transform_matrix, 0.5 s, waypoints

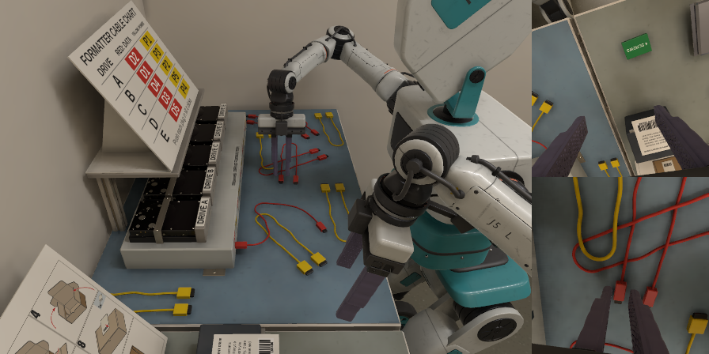R 396 -237 31, 3 22 -97, -99 15 1, 23. L 376 321 208, 25 -7 -97, 26 97 0, 90. Base. Camera 540 712 722, -8 -80 -60, -99 11 -1
right matrix: -0.150 -0.988 0.028 0.396 -0.963 0.153 0.223 -0.237 -0.224 0.007 -0.974 0.031; gripper: 0.023
left matrix: -0.934 0.258 0.249 0.376 0.249 0.966 -0.066 0.321 -0.258 0.000 -0.966 0.208; gripper: 0.090
base: 0.000 0.000 0.000

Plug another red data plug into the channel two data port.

right matrix: -0.155 -0.987 0.035 0.397 -0.963 0.159 0.216 -0.238 -0.219 -0.001 -0.976 0.015; gripper: 0.000
